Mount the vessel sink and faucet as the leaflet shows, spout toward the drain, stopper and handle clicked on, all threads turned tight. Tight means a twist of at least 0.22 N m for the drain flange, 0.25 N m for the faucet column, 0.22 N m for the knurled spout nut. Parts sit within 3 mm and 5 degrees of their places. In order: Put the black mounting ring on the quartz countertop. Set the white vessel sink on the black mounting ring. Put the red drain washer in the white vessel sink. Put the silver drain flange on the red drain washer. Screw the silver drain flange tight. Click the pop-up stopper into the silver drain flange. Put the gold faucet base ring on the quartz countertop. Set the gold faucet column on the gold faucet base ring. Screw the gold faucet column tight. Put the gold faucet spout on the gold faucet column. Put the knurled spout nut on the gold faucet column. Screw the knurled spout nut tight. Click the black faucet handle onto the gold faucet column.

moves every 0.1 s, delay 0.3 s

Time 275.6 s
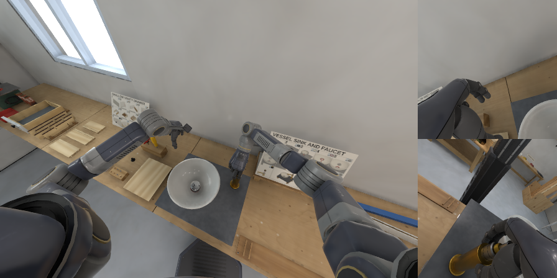C549 R540665335501600500452500412036t515521625i524571626m506572626r490540566l479539559e581598295 L464626359500600500488500401069t515495625i524412626m506412625r490460566l479461560e398595289

R500499498501507500500t503533488i497482495m500481493r500500497
R500499498501517500500t503534487r500500497l501500498
R500499498500529500500t504537485i497481494m500480492r500500497l500500498
R500499498500540501500t505538485i497480494r500500497l500500498e524516472
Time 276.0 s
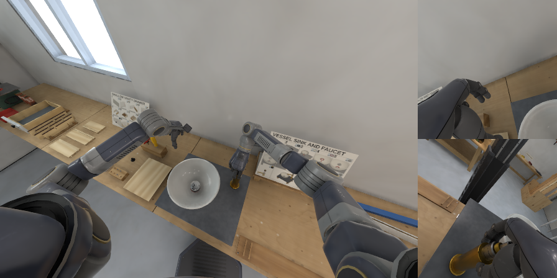C549 R540666335501600500450500413032t515524624i525570625m506571625r490540563l479540557e581599294 L464627359500600500488500401069t515495625i524412626m506412625r490460566l479461560e397595289

R500499498501545501500t505539484m499479492l500500498
R500499498501547500500r499501498l500501498
R500500498500548500500t505540482i497479493m499478491r499501498l500501498
R500500499500548500500t506541482e507524455
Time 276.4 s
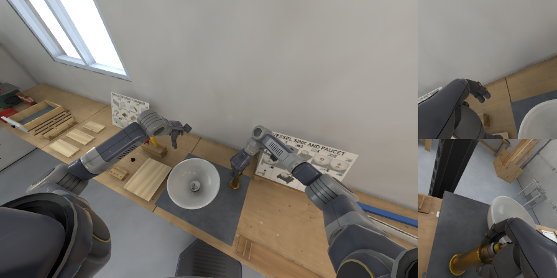C549 R540666335500600500415500448031t515523624i524570625m506570625r491540559l479540554e589604285 L464627358500600500488500401069t515495625i524412626m506412625r490460566l479461560e397595289

R500500499500547500500t506543480i497477492m500477490r500501499l500501499
R500500499500547500500t506544480i497476492m500476490l500501499
R500500499500548500500t506545479r500502499
R500500499500548500500t506546477i497475491m501476489
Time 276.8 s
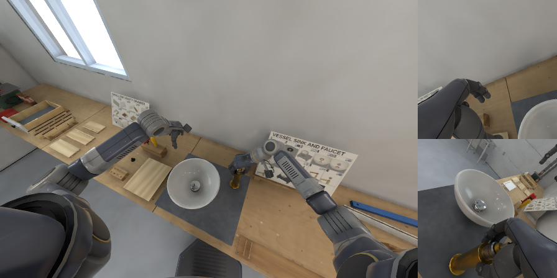C549 R540666335501600500400501509031t515524624i524570625m505570625r490540557l479541552e595615266 L464627359500600500488500401069t515495625i524412626m506412625r490460566l479461560e397595289

R500500499500547500500
R500500499500547500500
R500499499500542499500
R500499499500532499500
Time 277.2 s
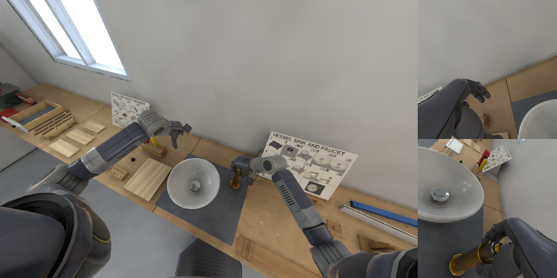C549 R540666336500600500438500579031t516524624i523570625m506570625r490542556l478542551e587627247 L464627359500600500488500401069t515495625i524412626m506412625r490460566l479461560e397595289

R501499499500519499500
R501499498500508500500
R501499498500502500500
Rt511547477i497477492m497475489r500501499
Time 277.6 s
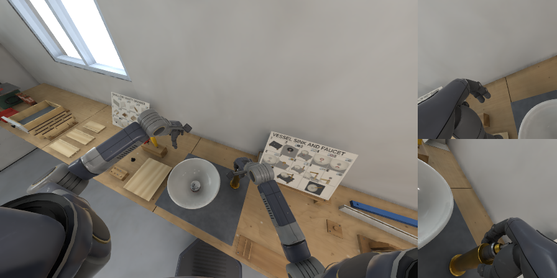C549 R540666336500600500489500599031t512523624i524568625m508570625r490542556l478542551e569633238 L464627359500600500488500401069t515495625i524412626m506412625r490460566l479461560e398595289

hold
hold
R501499499500508500500
R501499499500518500500
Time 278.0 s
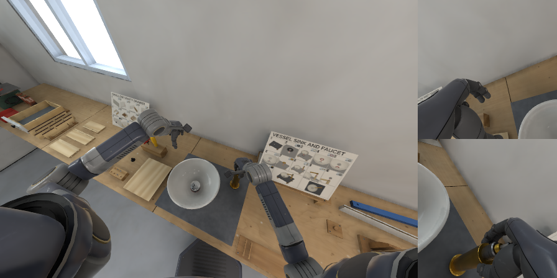C549 R539666335500600500493500600031t513523624i524569625m506570625r490543556l478542551e568634238 L464627359500600500488500401069t515495625i524412626m506412625r490460566l479461560e397595289

R500500498500528500500
R501500498500534500500
R501499498500531500500
R501499498500524499500
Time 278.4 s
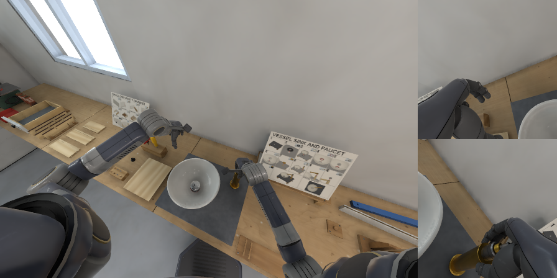C549 R540666336500600500511500599031t515523624i523569625m505569625r490543556l478542551e567634238 L464627359500600500488500401069t515495625i524412626m506412625r490460566l479461560e398595289

R502499498500514500500e507496518
Rt515546477i496477491
hold
Rt517546477m499474488
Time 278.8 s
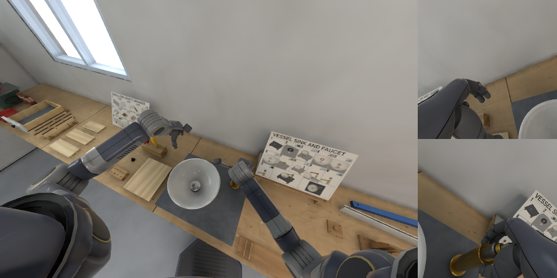C549 R539666335501600501548499588030t509524624i524568625m506570626r490543556l478542551e569633246 L464627359500600500488500401069t515495625i524412626m506412625r490460566l479461560e398595289

hold
R503499498499506500500t518547476
R503499498500511500500
R502499498500513500500i497476491m503476489
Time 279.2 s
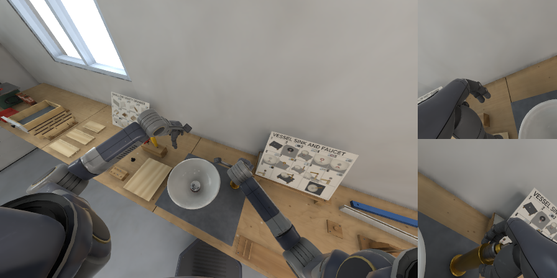C549 R539666336500600501549499587030t509524624i524568625m504570625r490543556l478542551e570632248 L464627359500600500488500401069t515495625i524412626m506412625r490460566l479461560e398595289

R502499498499513500500
R502499498500509500500
R501499498500504500500
Rt519547475i494476490m499475488
